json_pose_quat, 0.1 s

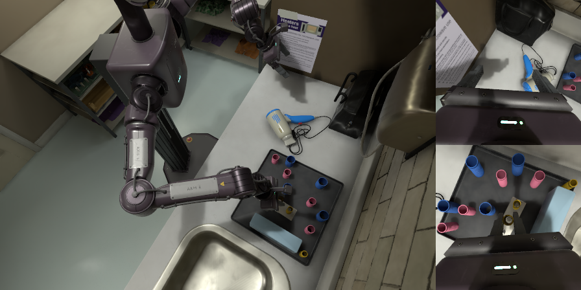R 534 -438 996, 50 0 -87, 0 -100 0, 20. L 553 88 1151, 64 -4 -77, -6 -100 0, 110. Base. Camera 428 -661 1907, -15 44 -89, 99 8 -12
{"right": {"position": [0.534, -0.438, 0.996], "rotation": [0.002, -0.966, 0.001, -0.258], "gripper": 0.020}, "left": {"position": [0.553, 0.088, 1.151], "rotation": [0.009, 0.939, -0.029, 0.342], "gripper": 0.110}, "base": [0.000, 0.000, 0.000]}

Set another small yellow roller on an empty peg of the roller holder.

{"right": {"position": [0.535, -0.438, 0.992], "gripper": 0.016}, "left": {"position": [0.554, 0.088, 1.151]}}
